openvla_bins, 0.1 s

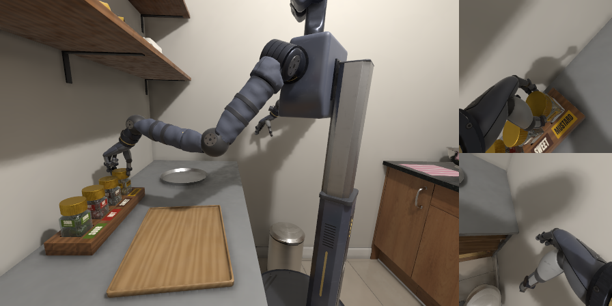R 232 -129 1392, -3 98 22, -78 -16 61, 96, tips 15 -12 123, 21 106 124, 4 106 125, -13 107 122, -28 104 102. L -440 77 831, -2 98 21, 97 7 -23, 52, tips 15 -14 124, 24 -80 125, 6 -81 125, -10 -40 63, -21 -40 57. Base. Camera 395, 2 -98 -22

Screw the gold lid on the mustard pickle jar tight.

128 128 128 128 128 128 255 128 128 128 128 128 128 128 128 128 128 128 128 128 128 128 128 128 128 127 167 137 98 128 128 128 128 128 128 128 128 128 128 128 128 128 128 127 128 128 128
